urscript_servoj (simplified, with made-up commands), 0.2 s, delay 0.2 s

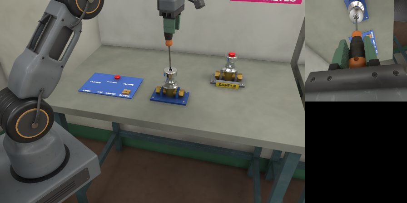R joints 2 34 59 0 87 -110, 602 -22 1114, 1 0 -100, -95 -30 -1, 30. Torso joints 476. Base. Camera -95 -588 1430, 59 57 -57, 68 -73 -2
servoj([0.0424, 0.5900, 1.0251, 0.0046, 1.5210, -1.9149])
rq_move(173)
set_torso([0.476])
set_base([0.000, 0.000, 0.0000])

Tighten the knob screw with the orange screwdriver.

servoj([0.0423, 0.5897, 1.0326, 0.0047, 1.5139, -1.9153])
rq_move(199)
set_base([0.000, 0.000, 0.0003])
